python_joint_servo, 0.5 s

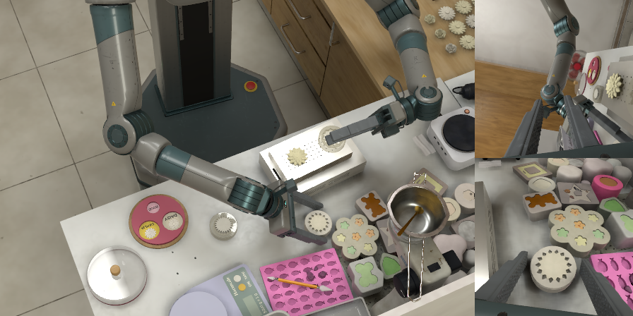R joints 44 12 -51 74 -114 57 -38, 694 97 771, 20 70 -68, 96 -27 0, 86. L joints 20 39 -18 95 -53 69 -147, 566 163 958, 7 -100 -1, -34 -1 -94, 35. Torso joints 711. Base. Camera 1384 -390 2545, -46 17 -87, 32 95 2
right.servo_j([0.768, 0.203, -0.893, 1.297, -1.986, 0.999, -0.655])
right.gripper.move(0.086)
left.servo_j([0.354, 0.672, -0.312, 1.657, -0.926, 1.204, -2.564])
left.gripper.move(0.035)
torso.move(0.711)
base.move(0.000, 0.000, 0.000)

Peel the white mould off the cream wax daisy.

right.servo_j([0.768, 0.203, -0.893, 1.296, -1.985, 0.999, -0.656])
left.servo_j([0.361, 0.654, -0.316, 1.641, -0.922, 1.203, -2.566])
